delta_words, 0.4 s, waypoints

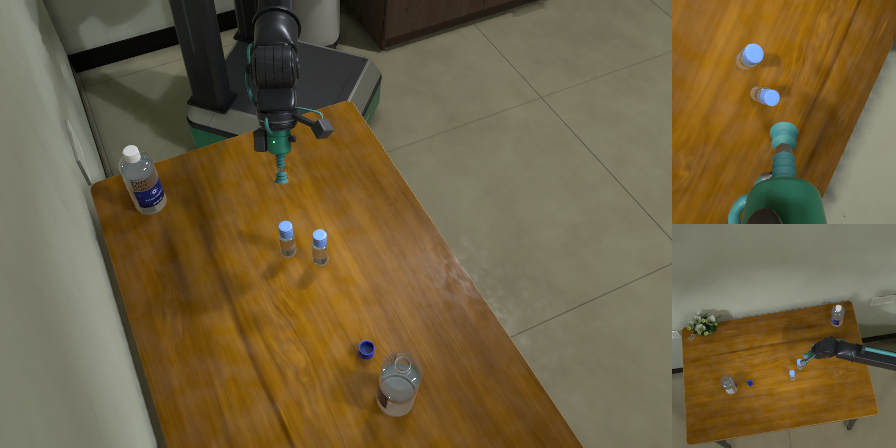R -95 848 683, 2 86 -52, -35 -48 -81, 40. Camera 1023, 0 82 57, 100 0 0

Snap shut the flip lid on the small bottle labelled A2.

R up 18 away 11 tipaway 0
